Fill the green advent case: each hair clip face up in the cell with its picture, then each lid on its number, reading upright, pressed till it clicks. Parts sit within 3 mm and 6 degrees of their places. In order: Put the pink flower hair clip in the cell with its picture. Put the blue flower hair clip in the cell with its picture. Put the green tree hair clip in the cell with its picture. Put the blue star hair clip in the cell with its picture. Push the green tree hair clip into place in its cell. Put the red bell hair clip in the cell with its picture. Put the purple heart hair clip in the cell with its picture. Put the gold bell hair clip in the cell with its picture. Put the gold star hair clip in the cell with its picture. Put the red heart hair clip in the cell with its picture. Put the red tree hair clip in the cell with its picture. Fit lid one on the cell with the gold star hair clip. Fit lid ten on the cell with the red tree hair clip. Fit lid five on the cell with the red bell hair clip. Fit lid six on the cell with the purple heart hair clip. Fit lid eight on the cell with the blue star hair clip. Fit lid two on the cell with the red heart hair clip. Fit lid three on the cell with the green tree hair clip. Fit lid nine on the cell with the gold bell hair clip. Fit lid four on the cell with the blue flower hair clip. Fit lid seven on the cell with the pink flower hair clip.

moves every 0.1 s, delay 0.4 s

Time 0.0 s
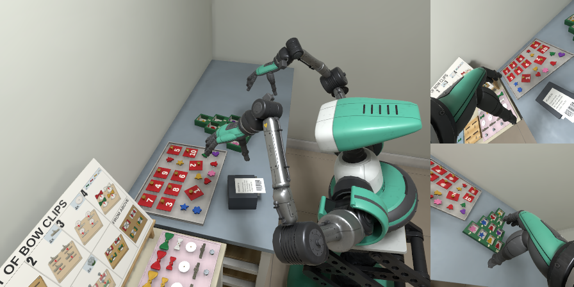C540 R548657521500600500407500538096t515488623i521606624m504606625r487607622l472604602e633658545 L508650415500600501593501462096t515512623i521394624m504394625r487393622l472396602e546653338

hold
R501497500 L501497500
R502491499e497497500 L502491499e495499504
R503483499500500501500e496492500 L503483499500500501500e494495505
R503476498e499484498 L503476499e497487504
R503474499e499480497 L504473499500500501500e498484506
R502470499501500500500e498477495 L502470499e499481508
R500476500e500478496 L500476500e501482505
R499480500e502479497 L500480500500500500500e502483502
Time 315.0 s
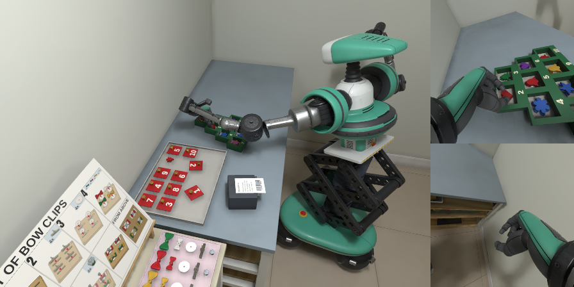C540 R690677643500600500441500581010t515529624i515565626m506544574r490540566l478539559e749698610 L493723551541591492478501402006t515468624i515437625m507456568r490458560l479460554e537685492

hold
Lt500496499m500500501l500500501
Lt500499500i500501500m499500502r500500502l500500502
Lt500502500i500498500m499502504r500501505l501502503
Lt500504500i500497500m500501504l501502503
Lm500501503r500501503l501501503
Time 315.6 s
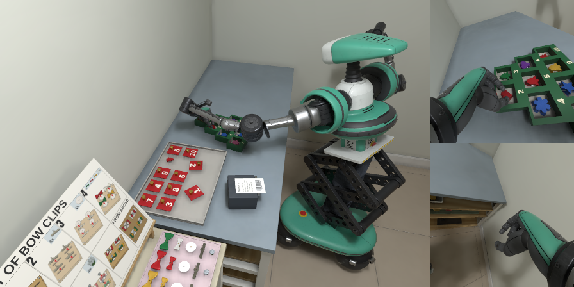C540 R690677643500600500441500581010t515529624i515565626m506544574r490540566l478539559e749698610 L493724551541591492478501402006t515468624i515438625m507456568r490458560l479460554e537685492

Li499496501
L500498500m500499502r500500501
L500496499i499495502l500499501
L500493500t500503500i499495501
L501489500
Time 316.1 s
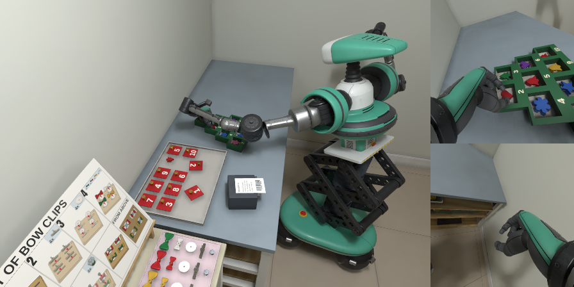C540 R690677643500600500441500581010t515529624i515565626m506544574r490540566l478539559e749698610 L493724551541591492478501402007t515470624i516438624m506458572r490460565l479462558e537685492

L501489500
Lt500499500i500501500
Li500502500
hold
hold
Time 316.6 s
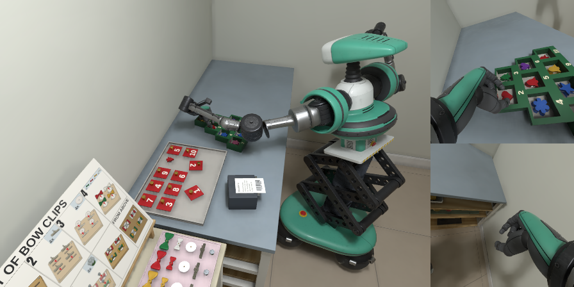C540 R690677643500600500441500581010t515529624i515565626m506544574r490540566l478539559e749698610 L493721551541591492478501402013t515472624i515433626m507457574r490460566l479461560e537684492

L500496500
L500492500
L500484500
L500478500
L500476500
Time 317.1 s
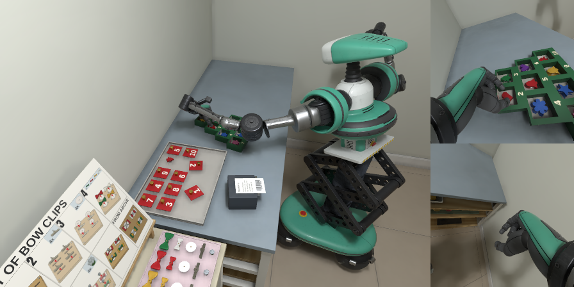C540 R690677643500600500441500581010t515529624i515565626m506544574r490540566l478539559e749698610 L493720551541591492478501402012t515472624i515434626m507457574r490460566l479461560e536684492

L500478500
L500483500
L500489500
L500495500
L500498500
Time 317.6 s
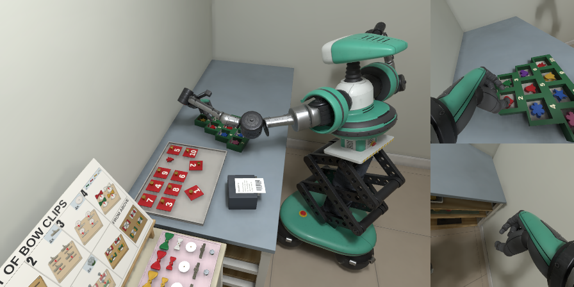C540 R690677643500600500441500581010t515529624i515565626m506544574r490540566l478539559e749698610 L493710551541591492478501402011t515472624i515434626m507457574r490460566l479461560e536681492

hold
hold
L501495500
L503490499
L511485495
L520484490
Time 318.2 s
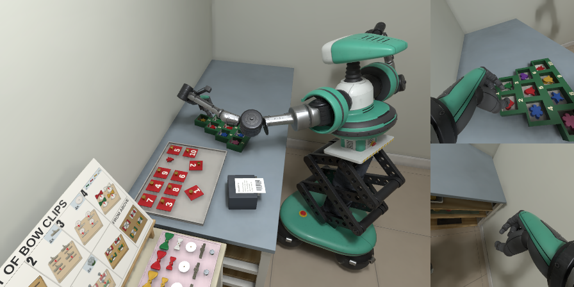C540 R690677643500600500441500581010t515529624i515565626m506544574r490540566l478539559e749698610 L493706551541591492478501402011t515472624i515434626m507457574r490460566l479461560e536680493

L527489487
L528496487e509493461
L522499490
L514500494
R500500500 L507500497
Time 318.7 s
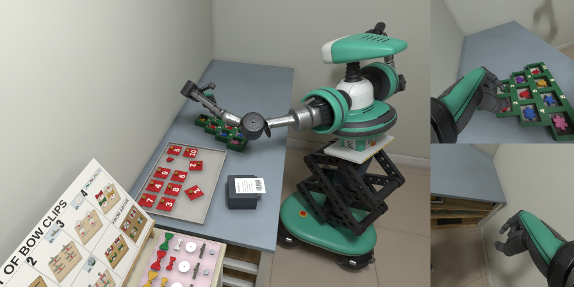C540 R690677643500600500441500581010t515529624i515565626m506544574r490540566l478539559e749698610 L498701549540591492478501402011t515472624i515434626m507457574r490460566l479461560e536679487

L502500499
hold
hold
R500499500 L500499500
R501493499e501494500 L500493499e500499502
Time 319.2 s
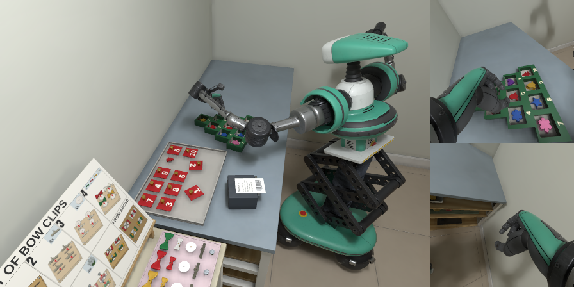C540 R690677643500600500441500581010t515529624i515565626m506544574r490540566l478539559e749698609 L507700545540591492478501402011t515472624i515434626m507457574r490460566l479461560e540677474

R501484498e501486498 L501483499e501495503
R502476498501500501500e500479497 L501475499501500501500e503490506
R502472498e500474497 L501471499e503488509
R501473499e501473498 L501472499e503488511
R499477501e501475497 L500476500e503487511
R499480501e501478496 L499481501e503486510
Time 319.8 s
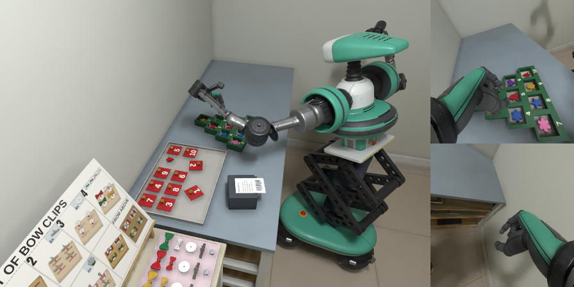C540 R690673643500600500441500581010t515529624i515565626m506544574r490540566l478539559e749695610 L507697545541591492478501402011t515472624i515434626m507457574r490460566l479461560e540676475

R499482501e500480496 L499483501e504487511
R499486501499500499500e499483495 L500486501499500500500e504488511
R499493501e498490495 L500493501e504493511
R499500501 L500500501e502500508
Le500503504
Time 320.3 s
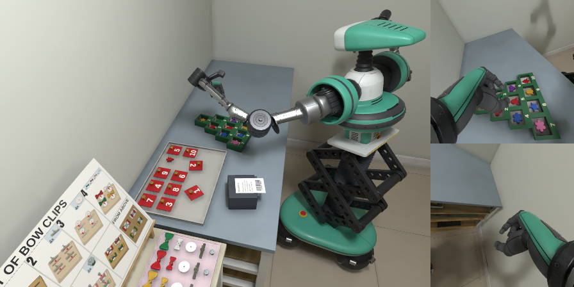C540 R690660642499600501441499581010t515529624i515565626m506544574r490540566l478539559e750681608 L507683545540591493478502402011t515472624i515434626m507457574r490460566l479461560e542669479

hold
L500498500500500500500
Lt500501500
L499499498500499500500t500503500i500498499
L497500498500497500500e500497494
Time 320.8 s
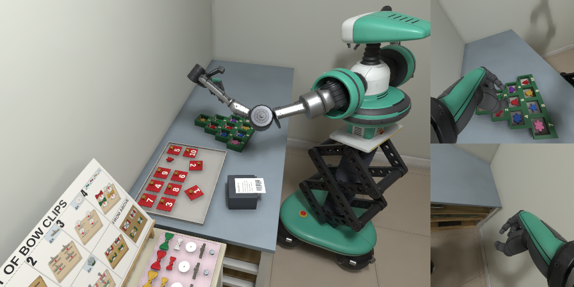C540 R690657643500600500441500580010t515529624i515565626m506544574r490540566l478539559e749677606 L507681545541591492478501402011t515472624i515434626m507457574r490460566l479461560e543667484

R500499500 L495501496500494500500i500498500e501495486
L493503492500491501500e502495481
L489505488500487501500e504496477
L487506486501484501500
L485507485500482502500
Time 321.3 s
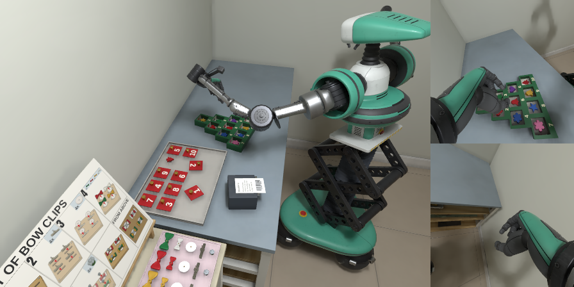C540 R690657643500600500441500581010t515529624i515565626m506544574r490540566l478539559e749677606 L506681545541591492480501402014t515474624i515433625m507457574r490460566l479461560e543666483

L484507485500481502500
L484507485500481502500e509495473
L485507484500481502500e510493473
L485507484499481502500
L485506485499481502500
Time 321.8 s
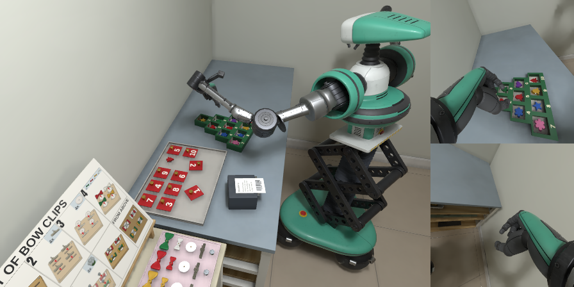C540 R690657643500600500441500580010t515529624i515565626m506544574r490540566l478539559e749677606 L500683539540592502504500400015t515474624i515432626m507457574r490460566l479461560e546664471

L485507486499481502500
L485508485499481502500
L484508485499481501500
L484507485499481501500
L485507485499481502500
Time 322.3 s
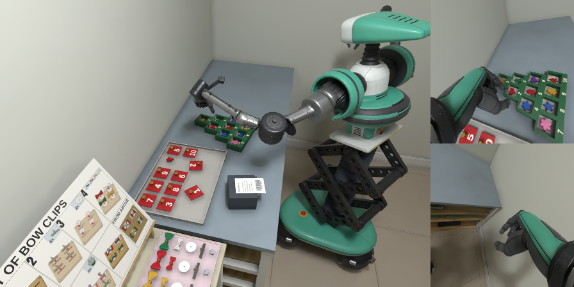C540 R690656643500600500441500581010t515529624i515565626m506544574r490540566l478539559e749677606 L492687532534593514538500407015t515474624i515432626m507457574r490460566l479461560e551660457

L485507485498481502500
L485507485498481501500
L485507485498481501500
L485507486498482501500
L485507486498482501500
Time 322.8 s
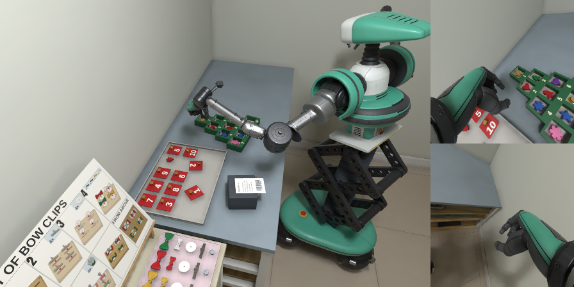C540 R690657643500600500441500581010t515529624i515565626m506544574r490540566l478539559e749677606 L483691525525594523567501426015t515474624i515432626m507457574r490460566l479461560e556668453

L485507486498481502500
L485508486498481501500e504500495
L485508486498481501500
L485507486498481501500
L485507486498481501500
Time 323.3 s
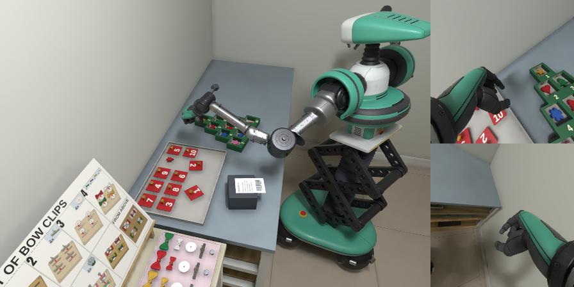C540 R690656643500600500441500581010t515529624i515565626m506544574r490540566l478539559e749677606 L475695517515595527588500453015t515474624i515432626m507457574r490460566l479461560e559672451

L485507487498481500500
L485507487498481500500
L485507486498481500500
L485508487498481500500
L485509487497481500500
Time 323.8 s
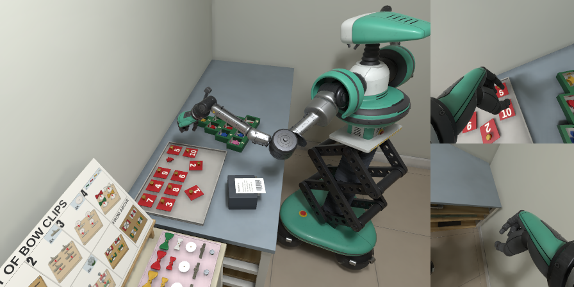C540 R690656643500600500441500581010t515529624i515565626m506544574r490540566l478539559e749677607 L466699510504596528599500485015t515474624i515432626m507457574r490460566l479461560e560672449

L485509487497481500500e490482505
L485509487498481500500
L486509488498482500500
L487509489498484499500
L488508488498484499500e489484512
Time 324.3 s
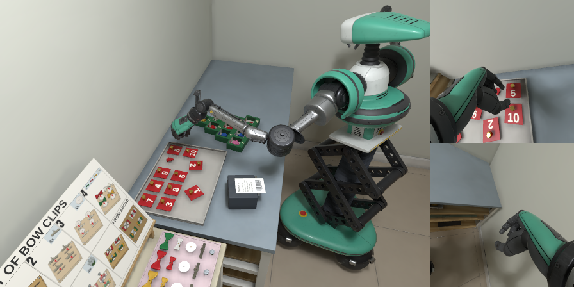C540 R690656643500600500441500581010t515529624i515565626m506544574r490540566l478539559e750677606 L457704502495597523597500523015t515474624i515432626m507457574r490460566l479461560e556666451

L487507487499484500500
L487510489499484500500
L488512492498483499500
L489514493498483499500
L492513495498485500500
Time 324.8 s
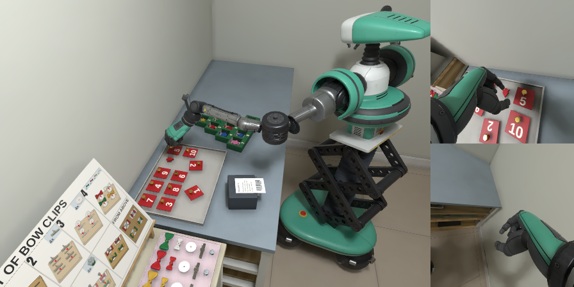C540 R690656643500600500441500581010t515529624i515565626m506544574r490540566l478539559e749677606 L451708496490598518587500549015t515474624i515432626m507457574r490460566l479461560e551657455

L495512496498488500500
L498511498499492500500
L499510500500496500500
L500506500
L500502500
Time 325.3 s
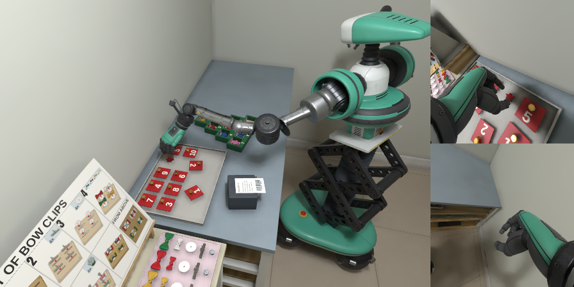C540 R690656643500600500441500581010t515529624i515565626m506544574r490540566l478539559e749677607 L445714491486598513569500573015t515474624i515432626m507457574r490460566l479461560e548668468

hold
hold
L500505500
L500511500
L501515501500499500500
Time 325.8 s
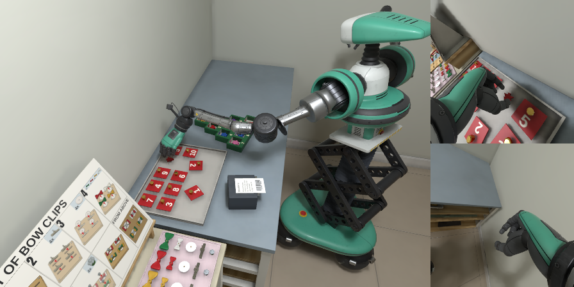C540 R690656643500600500441500581010t515529624i515565626m506544574r490540566l478539559e749677607 L444718490486598511563500578015t515474624i515432626m507457574r490460566l479461560e547670472

L501514501
L500511501
L500507500
L500503500
L500502500
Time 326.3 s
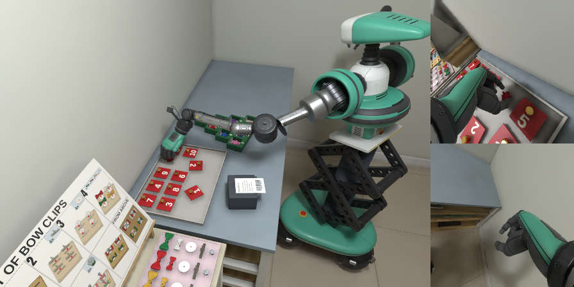C540 R690656643500600500441500581010t515529624i515565626m506544574r490540566l478539559e749677607 L444723491486598511563500578015t515474624i515432626m507457574r490460566l479461560e547672473

hold
hold
hold
Lt500495500i500506500
hold
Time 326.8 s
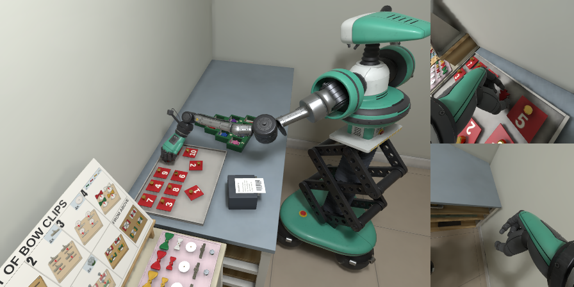C540 R690656643500600500441500581010t515529624i515565626m506544574r490540566l478539559e749677607 L444726491485598511563501578015t515474624i515432626m507457574r490460566l479461560e547673474

Li501506500
Lt500501500i500502499
Lt500498500i500504499m500500499r500500499l500500499
Lm500500498r500500498l500500498
Lt500496499m500500497r500500497l500500497
hold
Lm500500498
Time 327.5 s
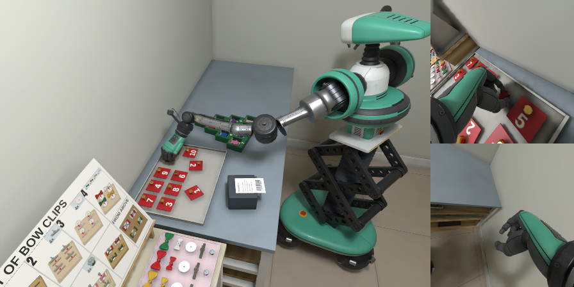C540 R690656643500600500441500581010t515529624i515565626m506544574r490540566l478539559e749677607 L444726491485598511563501578010t515472624i515436626m507457574r490460566l479461560e547673474

hold
hold
L500498500
L500497500
L500494500
